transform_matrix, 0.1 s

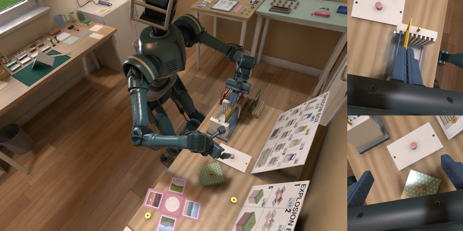R 530 -302 193, 14 56 -82, 97 -24 -1, 110. L 476 -56 200, 1 -56 -83, -100 -1 0, 1. Base. Camera 729 -748 1011, -44 46 -77, 81 58 -12
right matrix: 0.203 0.970 0.136 0.530 0.794 -0.244 0.557 -0.302 0.573 -0.005 -0.819 0.193; gripper: 0.110
left matrix: 0.008 -1.000 0.006 0.476 -0.826 -0.010 -0.564 -0.056 0.564 -0.001 -0.826 0.200; gripper: 0.001
base: 0.000 0.000 0.000

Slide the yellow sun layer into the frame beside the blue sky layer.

right matrix: 0.203 0.970 0.136 0.530 0.794 -0.244 0.557 -0.302 0.573 -0.005 -0.820 0.193
left matrix: 0.010 -1.000 0.003 0.476 -0.810 -0.010 -0.587 -0.052 0.587 0.004 -0.810 0.168; gripper: 0.000
